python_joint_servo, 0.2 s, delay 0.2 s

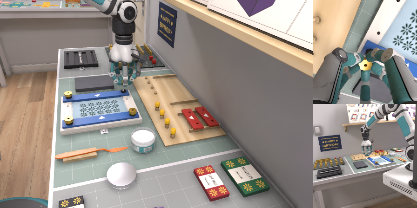R joints -2 22 98 0 60 -134, 597 15 58, 0 -1 -100, -72 70 0, 20, tips 0 -17 145, 17 -7 145, 11 15 145, -10 15 145, -16 -6 145. Torso joints 505. Base. Camera 230 -668 462, 51 66 -55, 81 -58 6
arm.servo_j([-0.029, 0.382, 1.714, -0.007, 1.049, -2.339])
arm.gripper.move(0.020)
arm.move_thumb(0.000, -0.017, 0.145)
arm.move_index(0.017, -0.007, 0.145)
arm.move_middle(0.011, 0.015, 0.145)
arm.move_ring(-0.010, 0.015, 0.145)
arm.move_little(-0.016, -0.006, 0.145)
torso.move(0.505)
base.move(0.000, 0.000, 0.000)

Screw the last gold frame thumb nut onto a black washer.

arm.servo_j([-0.016, 0.356, 1.761, -0.007, 1.023, -2.858])
arm.gripper.move(0.005)
arm.move_thumb(0.000, -0.004, 0.137)
arm.move_index(-0.001, 0.003, 0.134)
arm.move_middle(0.002, -0.003, 0.133)
arm.move_ring(-0.001, -0.002, 0.134)
arm.move_little(0.001, 0.003, 0.134)
